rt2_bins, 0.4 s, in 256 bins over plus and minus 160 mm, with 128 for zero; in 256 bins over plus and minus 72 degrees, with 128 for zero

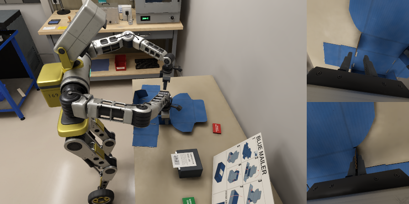R 510 -109 32, 12 -3 -99, -25 -97 0, 3. L 548 126 128, -8 1 -100, -24 -97 1, 35. Base. Camera 276 -885 945, 14 72 -68, 98 -19 0

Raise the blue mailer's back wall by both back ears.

0 115 131 140 117 87 130 253 130 127 125 130 132 128 174 128 128 128
